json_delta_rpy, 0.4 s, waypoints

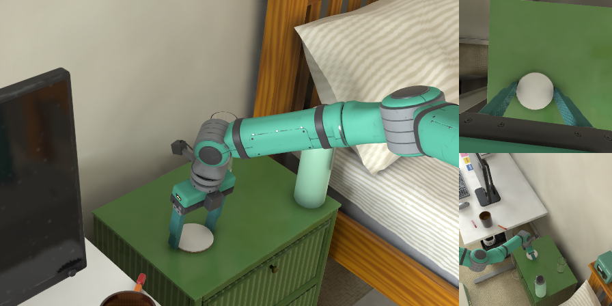R 764 -77 16, 17 -2 -99, -9 -100 0, 88. Camera -99 791 1139, 54 -60 -59, -70 -71 9

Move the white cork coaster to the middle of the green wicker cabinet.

{"arm": {"position": {"x": 0.9, "y": -0.1, "z": 3.9}, "rotation": {"roll": 0.0, "pitch": 0.0, "yaw": 0.1}, "grip": 0.66}}
